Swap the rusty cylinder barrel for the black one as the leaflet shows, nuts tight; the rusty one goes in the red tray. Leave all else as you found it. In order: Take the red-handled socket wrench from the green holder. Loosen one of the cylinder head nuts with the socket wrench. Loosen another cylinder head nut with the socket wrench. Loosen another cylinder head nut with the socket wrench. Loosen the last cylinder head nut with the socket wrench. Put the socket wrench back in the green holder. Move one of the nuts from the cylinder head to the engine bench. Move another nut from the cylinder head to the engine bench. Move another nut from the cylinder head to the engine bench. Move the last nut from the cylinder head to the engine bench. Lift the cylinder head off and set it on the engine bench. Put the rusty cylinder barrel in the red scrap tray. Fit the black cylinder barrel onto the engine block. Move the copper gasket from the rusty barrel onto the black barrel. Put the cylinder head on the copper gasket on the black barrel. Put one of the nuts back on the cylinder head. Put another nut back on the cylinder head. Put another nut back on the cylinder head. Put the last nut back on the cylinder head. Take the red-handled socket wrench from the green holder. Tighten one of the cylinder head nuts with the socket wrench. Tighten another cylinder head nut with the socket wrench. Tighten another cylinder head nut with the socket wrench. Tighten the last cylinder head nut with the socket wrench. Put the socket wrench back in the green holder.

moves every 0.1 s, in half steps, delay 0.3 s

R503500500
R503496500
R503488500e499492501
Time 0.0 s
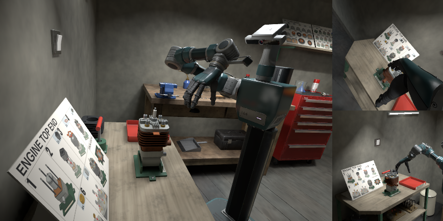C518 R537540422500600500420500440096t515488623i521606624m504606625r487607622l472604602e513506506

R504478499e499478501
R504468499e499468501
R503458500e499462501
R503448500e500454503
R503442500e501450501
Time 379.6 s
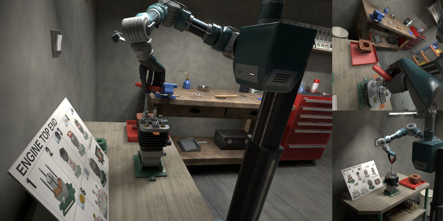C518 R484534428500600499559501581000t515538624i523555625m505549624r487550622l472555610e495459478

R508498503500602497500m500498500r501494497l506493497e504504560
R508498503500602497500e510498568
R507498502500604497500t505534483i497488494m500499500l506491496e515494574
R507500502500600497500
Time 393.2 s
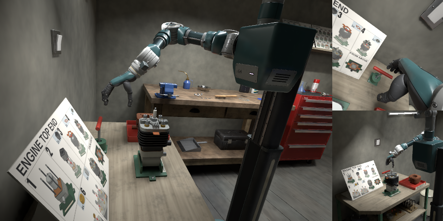C518 R457551443497600497401497483080t515499624i521594626m504594625r488595622l472596607e504473524

R507494499
hold
hold
hold
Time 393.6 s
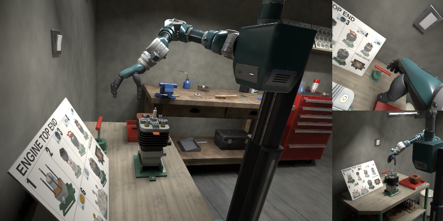C518 R462545443498600497401497483080t515499624i521594626m504594625r488595622l472596607e505470526

hold
hold
hold
hold
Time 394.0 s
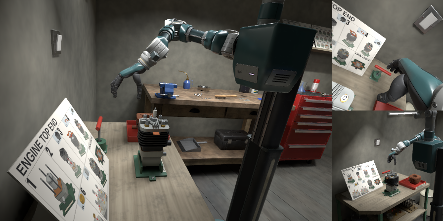C518 R462545443498600497401497483080t515499624i521594626m504594625r488595622l472596607e505470526

hold
hold
hold
hold
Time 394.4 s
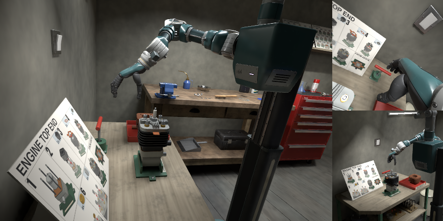C518 R462545443498600497401497483080t515499624i521594626m504594625r488595622l472596607e505470526

done
